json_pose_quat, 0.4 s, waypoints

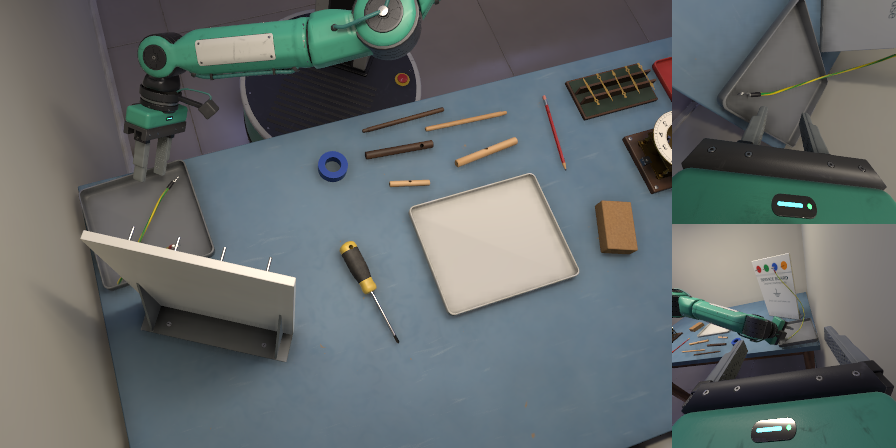R 439 -403 304, 74 65 -18, 66 -75 -4, 110. L 683 -163 65, 73 3 -68, 67 -22 71, 46. Camera 1024 225 1039, -34 -4 -94, -31 95 7
{"right": {"position": [0.439, -0.403, 0.304], "rotation": [0.240, -0.724, -0.258, -0.593], "gripper": 0.110}, "left": {"position": [0.683, -0.163, 0.065], "rotation": [0.237, 0.714, 0.576, 0.321], "gripper": 0.046}}

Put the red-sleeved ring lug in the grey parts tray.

{"right": {"rotation": [0.239, -0.724, -0.258, -0.593]}, "left": {"position": [0.717, -0.107, 0.151], "rotation": [0.154, 0.811, 0.412, 0.385], "gripper": 0.068}}
